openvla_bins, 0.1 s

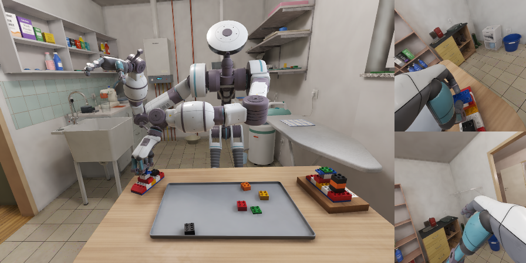R -402 -248 826, 13 76 -64, -87 -23 -45, 119, tips 21 -14 152, 30 130 154, 6 130 155. L -239 185 838, 0 94 33, 36 -31 88, 8, tips 22 -37 133, 26 -76 135, 9 -55 84. Camera 482, -5 -95 -29

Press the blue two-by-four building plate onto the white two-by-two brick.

128 128 128 128 128 128 255 128 128 128 128 128 128 128 128 128 128 128 128 128 128 128 0 128 130 128 127 126 129 128 128 128
